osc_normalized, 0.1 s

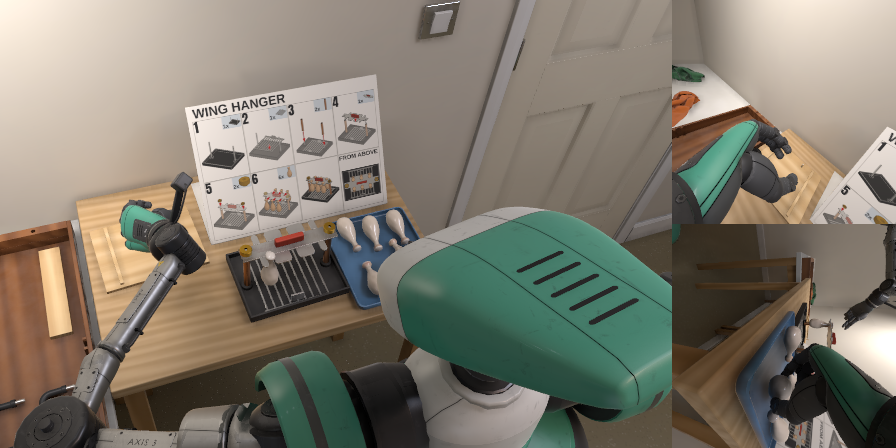R 476 -209 28, 76 10 -65, -12 99 1, 17, tips 15 25 125, 16 70 125, 6 45 65, -10 42 58, -21 41 52. L 597 282 215, 66 -38 -64, -50 -87 1, 29, tips 15 -24 124, 24 -69 125, 6 -69 125, -10 -40 66, -22 -40 60. Base. Camera -262 342 1166, 59 -29 -76, -36 -93 8

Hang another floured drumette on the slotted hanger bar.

[-0.048, -0.001, 0.004, 0.000, 0.000, 0.000, 0.96, 0.000, 0.000, 0.000, 0.000, 0.000, 0.000, 0.000, 0.000, 0.000, 0.000, 0.000, 0.000, 0.000, 0.000, 0.000, 0.000, 0.000, 0.000, 0.000, 0.000, 0.000, 0.39, 0.000, 0.000, 0.000, 0.000, 0.000, 0.000, 0.000, 0.000, 0.000, 0.000, 0.000, 0.000, 0.000, 0.000, 0.000, 0.000, 0.000, 0.000]
